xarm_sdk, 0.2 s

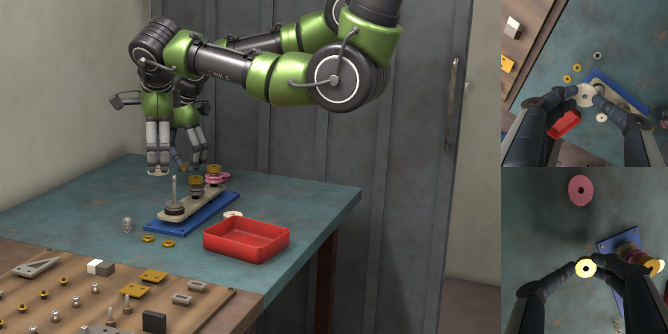R 649 -147 58, -16 5 -99, -95 28 17, 19, tips 0 -19 144, 12 17 144, -12 18 145. L 573 113 149, 0 0 -100, 52 -85 0, 20, tips 0 19 145, 12 -18 147, -12 -19 147. Base. Camera -99 1277 560, 37 -88 -30, -92 -39 2
right.set_servo_cartesian([648.8, -146.8, 58.1, 170.1, 0.0, -106.3])
right.set_gripper_position(127)
right.move_thumb(0.0, -18.6, 143.6)
right.move_index(11.5, 17.1, 144.4)
right.move_middle(-11.5, 17.7, 144.9)
left.set_servo_cartesian([573.3, 113.3, 149.1, 179.8, -0.2, 31.4])
left.set_gripper_position(138)
left.move_thumb(0.0, 19.5, 144.7)
left.move_index(11.5, -17.7, 146.9)
left.move_middle(-11.5, -18.6, 147.3)
base.move(0.0, 0.0, 0.0)

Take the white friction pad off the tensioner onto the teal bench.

right.set_servo_cartesian([648.5, -146.3, 58.3, 170.1, 0.0, -106.3])
right.set_gripper_position(23)
right.move_thumb(0.0, 8.3, 130.6)
right.move_index(11.5, -4.0, 135.3)
right.move_middle(-11.5, -6.2, 133.1)
left.set_servo_cartesian([577.5, 164.5, 110.6, 179.9, -0.2, 31.4])
left.set_gripper_position(38)
left.move_thumb(0.0, -10.9, 129.0)
left.move_index(11.5, 7.8, 135.4)
left.move_middle(-11.5, 6.9, 135.9)
base.move(0.1, 0.1, 0.0)
